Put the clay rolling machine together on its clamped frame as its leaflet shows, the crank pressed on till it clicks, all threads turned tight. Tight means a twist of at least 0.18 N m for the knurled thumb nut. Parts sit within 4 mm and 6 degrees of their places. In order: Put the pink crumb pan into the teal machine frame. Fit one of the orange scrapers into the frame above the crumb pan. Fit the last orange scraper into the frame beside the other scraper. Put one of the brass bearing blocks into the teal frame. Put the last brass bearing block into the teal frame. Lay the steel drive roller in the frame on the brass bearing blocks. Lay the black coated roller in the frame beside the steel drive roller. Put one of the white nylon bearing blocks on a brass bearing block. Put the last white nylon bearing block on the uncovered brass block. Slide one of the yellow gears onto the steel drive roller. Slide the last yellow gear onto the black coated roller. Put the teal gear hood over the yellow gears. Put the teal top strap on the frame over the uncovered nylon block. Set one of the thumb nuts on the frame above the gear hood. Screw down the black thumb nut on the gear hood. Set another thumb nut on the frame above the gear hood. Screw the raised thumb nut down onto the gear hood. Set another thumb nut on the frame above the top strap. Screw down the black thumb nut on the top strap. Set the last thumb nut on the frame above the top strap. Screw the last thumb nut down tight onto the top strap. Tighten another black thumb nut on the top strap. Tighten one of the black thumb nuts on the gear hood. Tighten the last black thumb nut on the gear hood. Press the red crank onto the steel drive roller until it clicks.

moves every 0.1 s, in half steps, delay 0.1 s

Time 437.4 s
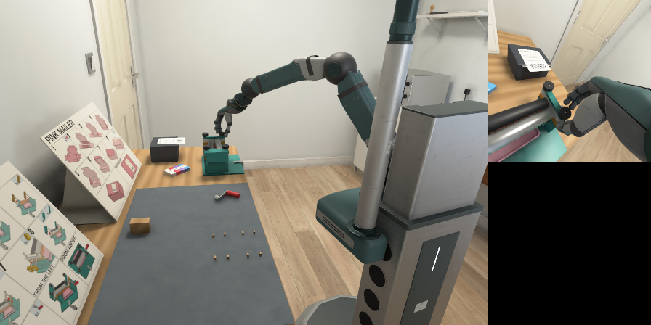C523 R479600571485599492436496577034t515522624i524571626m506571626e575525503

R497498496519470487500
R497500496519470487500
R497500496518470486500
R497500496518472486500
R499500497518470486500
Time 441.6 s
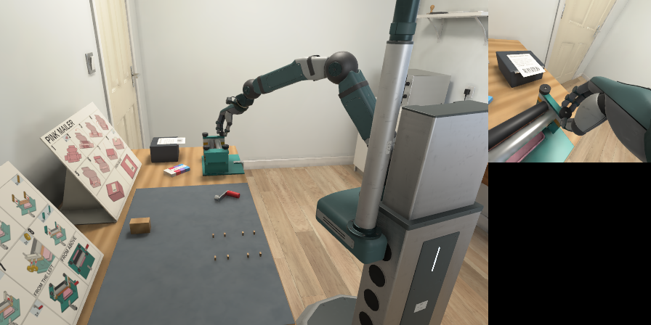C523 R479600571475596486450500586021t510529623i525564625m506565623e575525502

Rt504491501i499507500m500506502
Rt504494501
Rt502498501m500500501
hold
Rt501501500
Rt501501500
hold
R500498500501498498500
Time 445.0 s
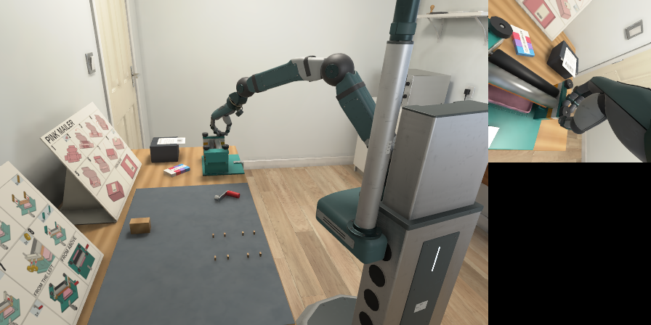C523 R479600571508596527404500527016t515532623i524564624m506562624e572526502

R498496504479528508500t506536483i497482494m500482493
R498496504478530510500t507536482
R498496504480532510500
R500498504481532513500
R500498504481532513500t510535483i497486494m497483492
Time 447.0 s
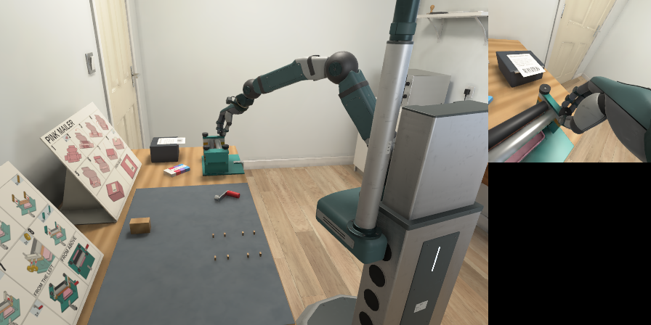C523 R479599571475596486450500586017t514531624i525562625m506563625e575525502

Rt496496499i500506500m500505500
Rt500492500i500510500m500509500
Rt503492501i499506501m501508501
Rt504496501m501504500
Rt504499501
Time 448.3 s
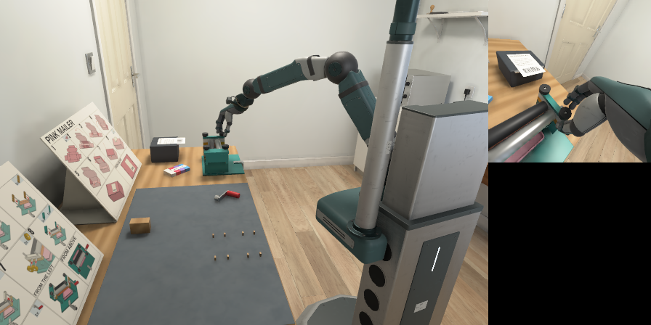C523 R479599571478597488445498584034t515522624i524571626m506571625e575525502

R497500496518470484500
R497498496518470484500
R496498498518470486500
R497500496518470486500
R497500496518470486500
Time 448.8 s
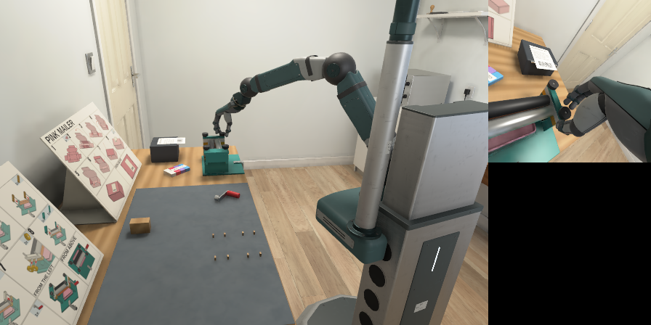C523 R478599571492600499426495567034t515522624i524571626m506571625e574526503

R497500496519470487500
R499500497519472487500
R500500496518472486500
R498500495518470486500
R497500496518470486500
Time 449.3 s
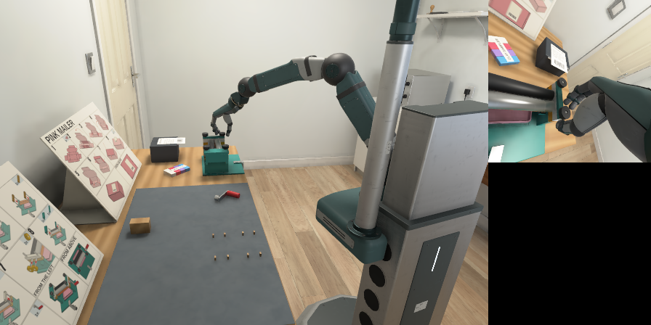C523 R479600571503599515410496544034t515522624i524571626m506571625e573526502

R499500497517472488500
R499500497511484492500
R501502498504494497500
R500502500
Rt500505500i500493500m500495500
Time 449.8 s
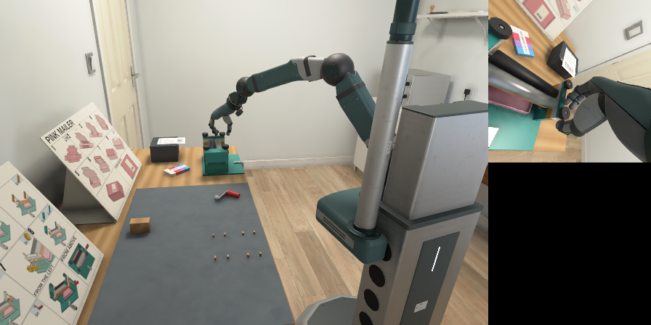C523 R478599571508596528403500526034t515522624i523571626m506571625e572526502

Rt500503500i500497500m500499500
Rt501516496i499491498m500493498
Rt503530490i498485495m499486495
Rt504538483i498480493m499481492
hold
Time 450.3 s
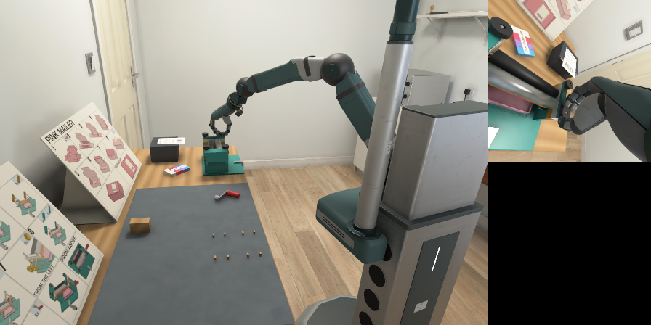C523 R478600570508596528403500526019t515531623i523564625m506565624e572526502

R499498502499502502500t504535483i498481493m500485494
R498498504491512505500m500485494
R497498505481524507500
R499498506479530508500
R499498506478530510500
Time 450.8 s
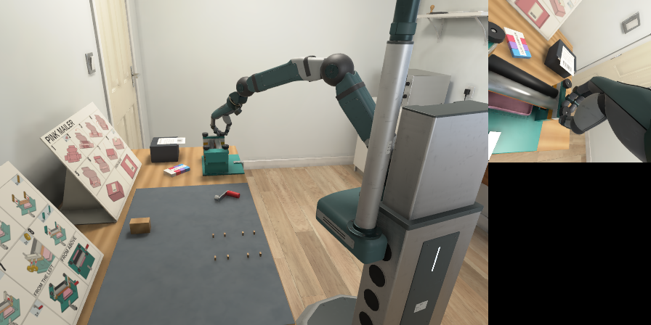C523 R478600570507598519407500537015t514532623i525562624m506563624e572527503

R501498507480532510500t507536482i496483494
R501500507481532513500
R501500507481532513500
R503500508481532513500t511536482i497483493
R503500508482532514500
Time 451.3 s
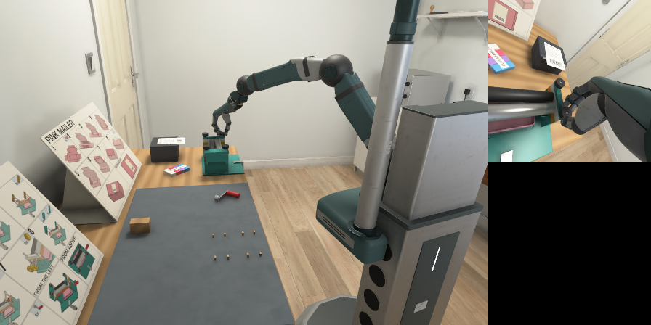C523 R478600570500600500421500561015t509532623i523562625m506563624e572527504

R506500507483532517500t513534483
R506500507483534517500
R504500506484532519500t515533485i497484494
R505500504486532520500
R506500505486530520500t518532485i497485494
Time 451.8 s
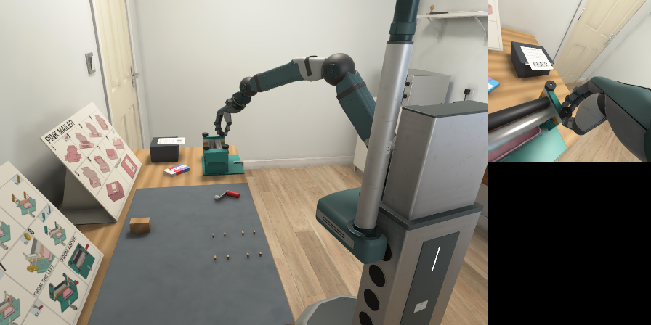C523 R478599571485598489439500579014t507533622i524561625m507564624e574526503

R505502504490520511500t519531485m499485493
R503502504496508505500t519530486i497486494
Rt520529487m498486494
R499500502m498486494
Rt514522492i497489496m499489496
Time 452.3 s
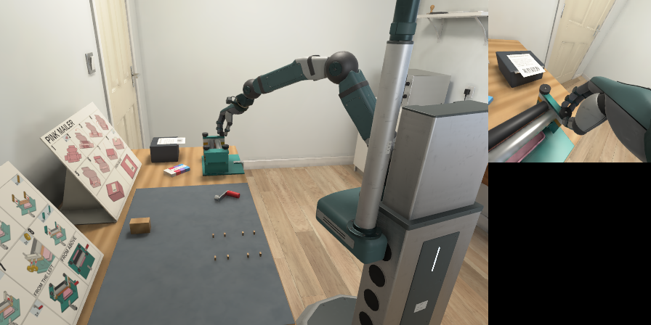C523 R479599571475596485450500587014t507534622i525561625m507564624e575525502

Rt505508498i498496498m501497499
Rt499499500i500501500m502502501
Rt500497500i500503500m501504500
Rt500495500i500505500m501506500
Rt505490501i500508500m500510500
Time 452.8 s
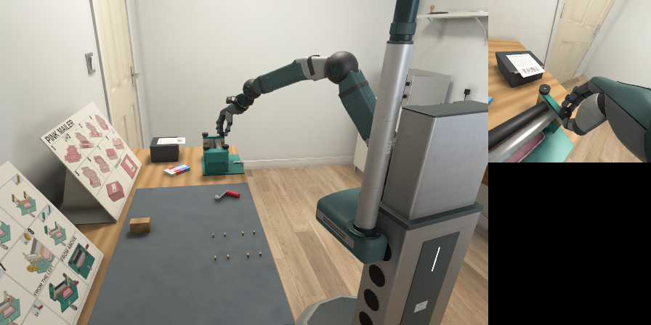C523 R479599571475596485450500587019t506531622i525564625m507566624e575525502

Rt509489502i499507500m500507501
R502500501t508493502m499502501
Rt505498501i499501500
R502500501
hold
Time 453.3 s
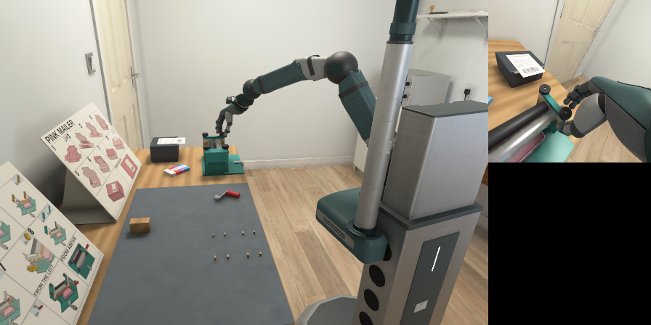C523 R479600571475596485450500587035t515522624i524571625m506572625e575525502

hold
R496474500504496497500
R492454498506490496500
R484462497511480492500
R478486496515472487500
R474498494518470486500
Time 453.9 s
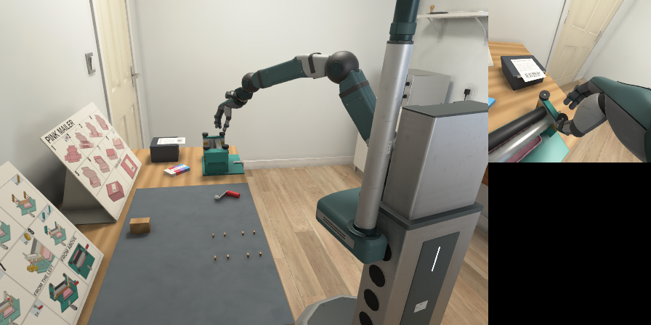C523 R477593571481597489442498581035t515522624i524571625m506572625e574525502

R475500493518470486500
R475498493519470487500
R472502494519468487500
R473500492519468487500
R475500493517470488500
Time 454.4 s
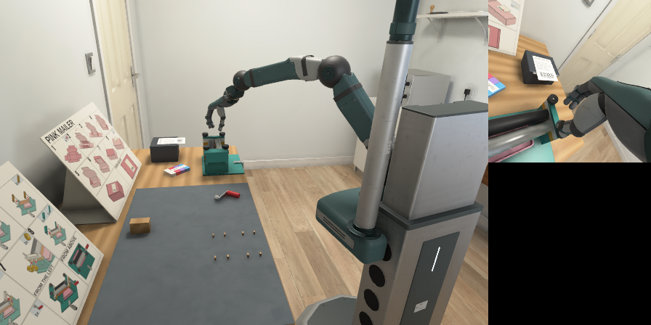C523 R470593570495600502420495560035t515522624i524571625m506572625e569529504

R475498493517470488500
R475500493518470489500
R475500493518468489500
R477502493519468487500
R477506493518470489500
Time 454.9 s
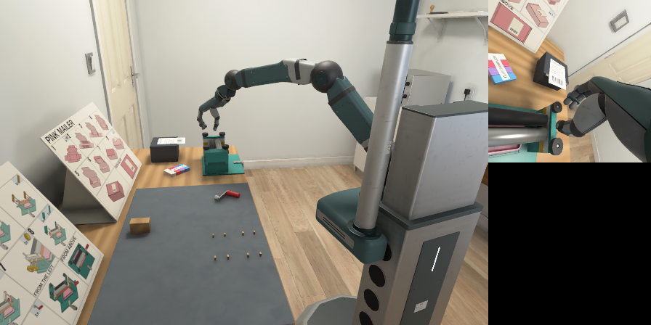C523 R464593569503598519406497534035t515522624i524571625m506572625e564533504

R479508492516474490500
R487510494510484493500
R496508498
R500506500
hold
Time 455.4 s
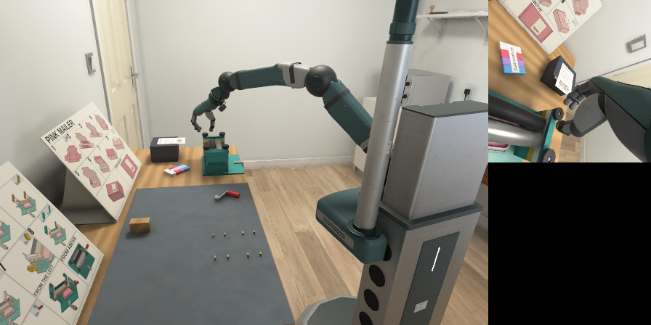C523 R460595568506596529402500519035t515522624i524571625m506572625e561535504

R500502500
hold
hold
hold
R501516498
R501530498t500505500i500495500m500495500
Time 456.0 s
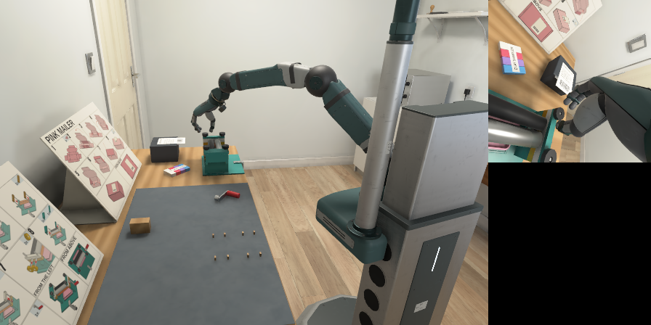C523 R460596568506596529402500519035t515522624i524571625m506572625e561535504

R501524498t500504500i500497500m500497500
Rt501511498i499496499m500496499
R502498501502500501500t500503500i500497500m500496500
Rt500502501
R500500500t499495501m500497501
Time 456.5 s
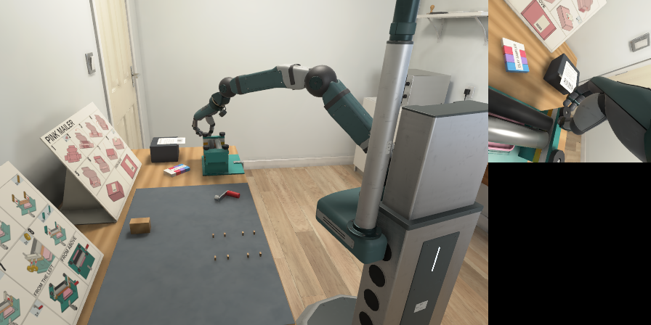C523 R461599568505596529402500519022t516528624i524566625m506566625e561535504

R500500500500500500500i500497500m500496500
Ri500496500m500498500
Rt500499500m500501500
Rt501511498i499497499m500495498
Rt503526492i498490497m499488495
Rt504538483i497483493m499481491
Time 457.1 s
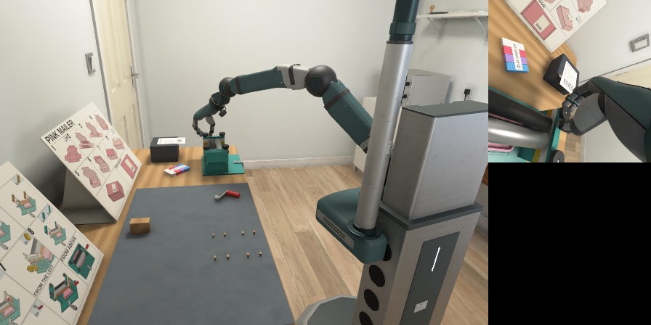C523 R461599568505596529402500519020t515529624i524563625m506564625e561535504

Rt504534484
Rt503531487
R500498500497502501500t503531486i498483494m499481492
R501498503490512502500t503532485m499481491
R500498504482522505500t503533484
R500498504479528508500
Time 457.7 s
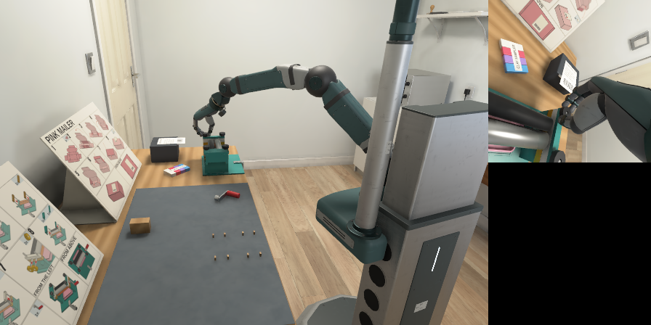C523 R461599568506597524403500524015t516532623i525561625m506563625e561536505

R502498505479530508500
R502500505479530508500t503532486i496485494
R503500504480532510500t503530487i496486494m499483492
R503500504480532510500
R503500504482530511500t502528488m500484493
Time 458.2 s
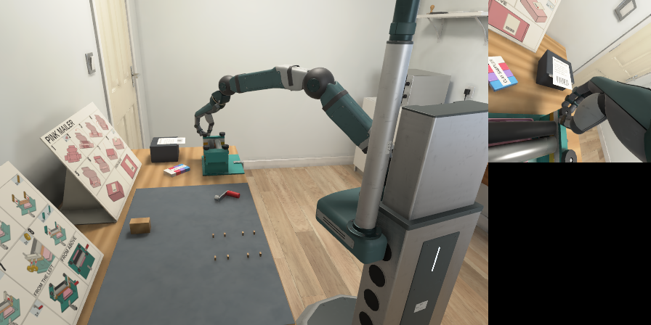C523 R461599568501600504414499551015t516532623i524562625m505562624e560537507

R503500504482530514500
R503500504482532514500t502526489i498487495m501486494
R504500502482532516500t501521492i498490496m500489496
R505500503483530517500t501524490i498488495m500487495
R506500501485530517500t501524491i498489496m500488496
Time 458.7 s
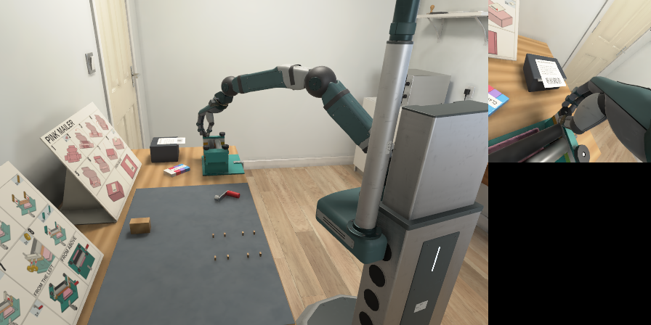C523 R461599568489599490430500571016t516531623i524562625m506562624e562536507

R504500500485528517500t501527490i498487495m500487495
R503500499490518511500t502532486i497484494m500484494
Rt503536482i497482492m499482492
Rt503536483
R501500498t503535484i496483493m499483493
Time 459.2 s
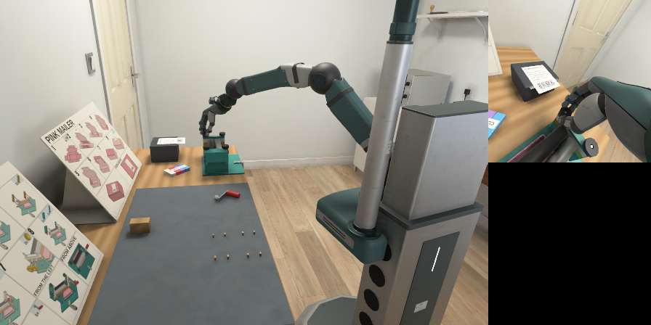C523 R461599569476596484444500583016t515531624i524562625m506562624e564533506

Rt502526489i496487495m502489495
Rt501509498i499496499m501497499
Rt500499500i501501500m501502500
Rt499497500i501502500m499503500
Rt499495499i500504499m500505500
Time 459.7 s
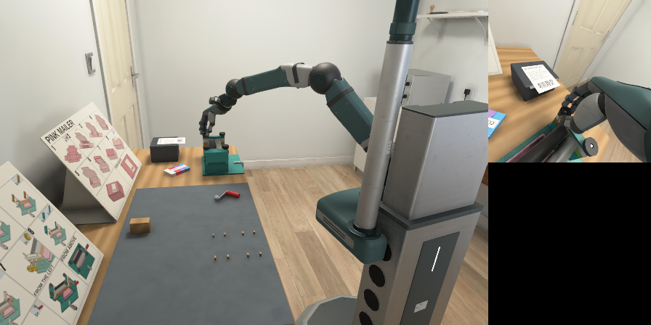C523 R461599569476596484444500583018t516530624i525564625m504562624e564533506

Rt499492500i499508500m501510501
Ri499508500m502511501
R499500497t500496501i499505500m502505501
hold
Ri499499500
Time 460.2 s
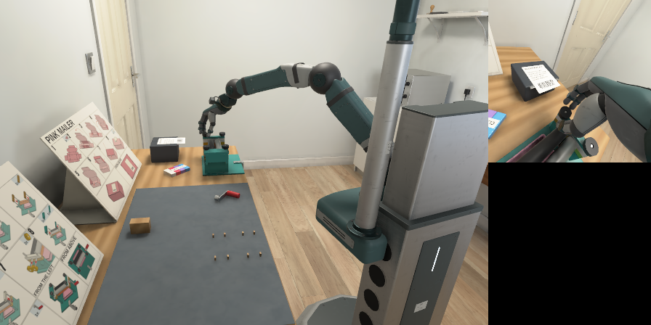C523 R461599568476596484444500583035t515522624i524572625m506572625e564533506

hold
hold
R498500499509488495500
R497500501516476490500
R498498499519470487500
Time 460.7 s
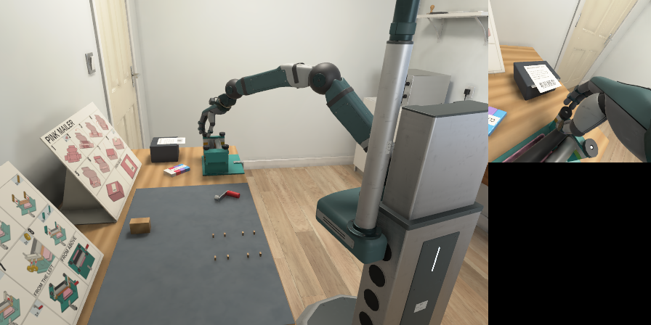C523 R461599568480597487437497578034t515522624i523571625m506571625e564534506

R498498499519470487500
R497498496519470487500
R497500496519470487500
R497500496519470487500
R499498497519472487500
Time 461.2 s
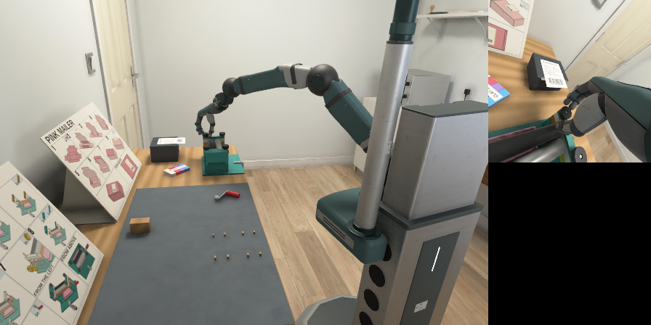C523 R461600568493600501419494559034t515522624i523571625m506571625e563535506

R499500497519472487500
R497500496519470487500
R497500496519470487500
R497500496519472487500
R500500496518472489500
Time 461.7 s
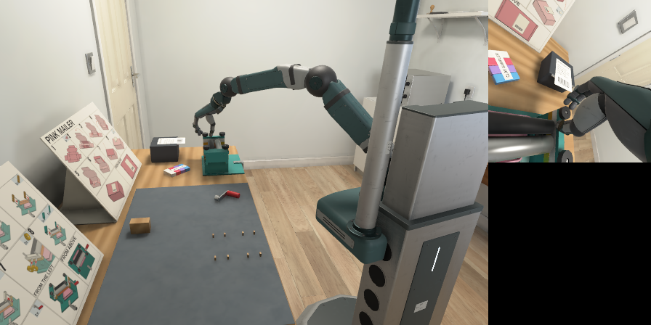C523 R461599568503598520405497531034t515522624i523571625m506571625e561536505

R500502496518472489500
R499500497512482493500
hold
hold
Rt500506500i500495500m500495500
Rt500503499i500498500m500499500
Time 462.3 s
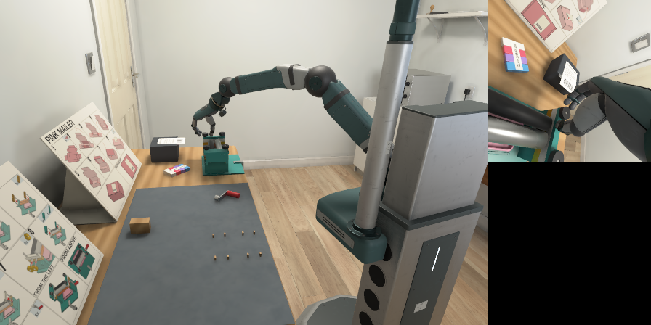C523 R461599568505596529402500518034t515522624i523571625m506571625e561536505

Rt501516496i499493499m500493498
Rt500504500i500496500m500496500
Rt500506501
Rt500496501i501502500m500502501
Rt501513496i499495498m500495498
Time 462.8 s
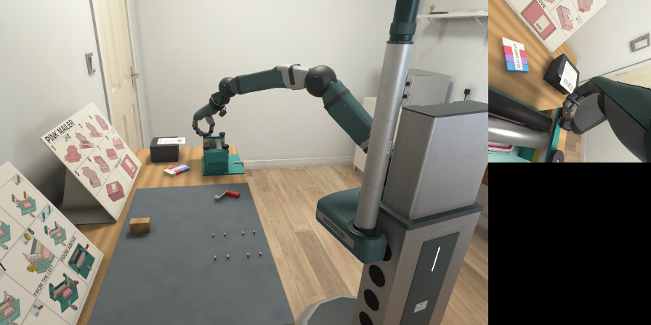C523 R461599568505596529402500519021t515529624i523565625m506565625e561535505

Rt503528488i498487495m499487494
R500500500499502502500t504537482i498482494m499483492
R499498502492512503500t504534483
R500498504482524505500t504535483i498482494m499483492
R499498506477530507500t504535483m499482492
